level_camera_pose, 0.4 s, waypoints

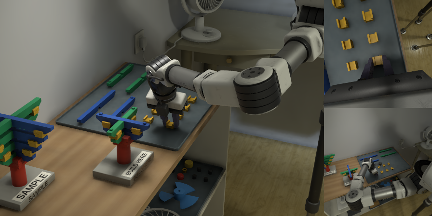R 32 792 1438, 15 93 34, 92 0 -40, 25. Base. Camera 814, 0 46 89, 100 -1 0
R508698609515593534592500460025 B500500500

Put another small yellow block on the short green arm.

R504679604515593534592500460000
